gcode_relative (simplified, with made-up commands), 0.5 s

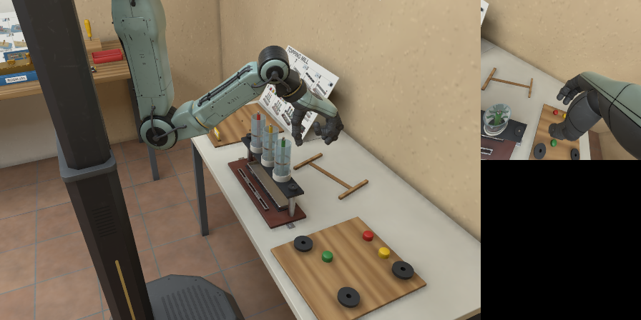R 453 -160 322, 0 0 -100, 97 -22 0, 59, tips 19 17 148, 31 95 150, 8 95 150, -13 48 79. Base. Camera -93 -914 898, 33 75 -58, 91 -41 -2

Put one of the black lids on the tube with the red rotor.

G91 G1 X0.0 Y0.0 Z0.0 A0.0 B0.0 C0.0 S59.1
M100 (base) 8.6 -1.0 -12.9
